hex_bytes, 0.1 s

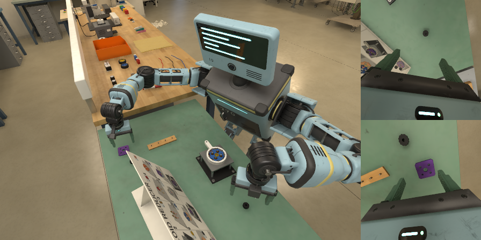R -326 740 654, 0 100 -1, -96 0 -28, 84. L 200 644 310, 1 100 0, 95 0 -32, 102. Base. Camera 809, -3 68 74, 100 5 0

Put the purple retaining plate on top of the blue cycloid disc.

7E381783D7FE8027E03B97FD7FD80280080080011F800800800
